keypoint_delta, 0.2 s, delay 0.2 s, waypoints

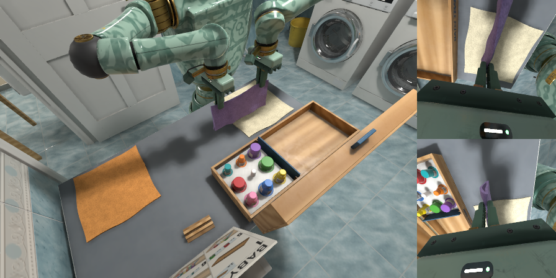R -2 458 476, 3 100 -4, -56 5 83, 7. L 153 460 573, 2 100 -3, -56 4 82, 5. Base. Camera 1422, -7 81 58, 100 8 0

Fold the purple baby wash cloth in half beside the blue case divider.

R543495495499500504494498511 L544493494497500504492502511 B500500500
